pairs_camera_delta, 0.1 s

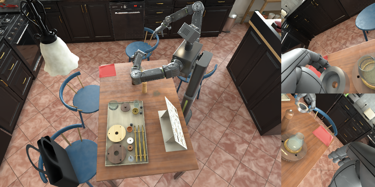R 194 -622 1825, 0 58 81, -98 18 -12, 81, tips 13 -10 103, 18 89 104, 3 90 105, -11 90 102, -24 88 86. L -56 -334 1765, 0 59 81, 60 64 -47, 52, tips 13 -7 105, 20 -71 105, 5 -71 105, -9 -36 47, -18 -35 43. Base. Camera 1516, 0 -58 -81

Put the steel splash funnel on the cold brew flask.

R: position x=+0 y=+0 z=+0 | L: position x=+15 y=-47 z=+32 rotation rx=+0.7 ry=+6.8 rz=+9.0 grip=-15 thumb thumb_x=+1 thumb_y=-24 thumb_z=-3 index index_x=-1 index_y=+11 index_z=-1 middle middle_x=+0 middle_y=+12 middle_z=-2 ring ring_x=+0 ring_y=+0 ring_z=+0 little little_x=+0 little_y=+0 little_z=+0 | base forward=+0 left=+0 turn_left=+0.0
